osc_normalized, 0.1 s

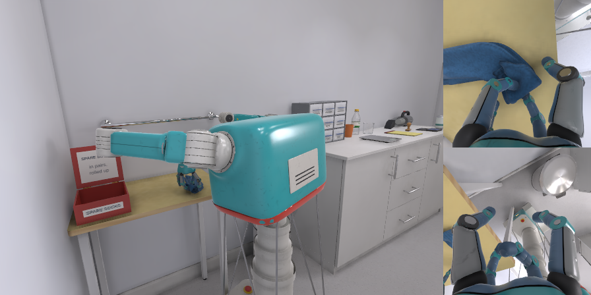R 431 -194 97, 0 0 -100, -100 -7 0, 22, tips 0 -53 124, 41 0 123, 0 -17 79, -41 0 123. L 370 116 31, 3 -10 -99, -97 -23 -1, 102, tips 0 58 123, 6 0 119, 0 -58 123, -12 0 121. Base. Camera -426 644 418, 72 -66 -22, -69 -73 -4

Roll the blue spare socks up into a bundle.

[0.000, 0.000, 0.000, 0.000, 0.000, 0.000, 0.65, 0.000, 0.000, 0.000, 0.000, 0.000, 0.000, 0.000, 0.000, 0.000, 0.000, 0.000, 0.000, 0.015, -0.025, 0.077, 0.078, 0.025, 0.084, -0.63, 0.000, 0.000, 0.000, 0.000, 0.000, 0.000, 0.000, 0.000, 0.000, 0.000, 0.000, 0.000, 0.000, 0.000, 0.000]
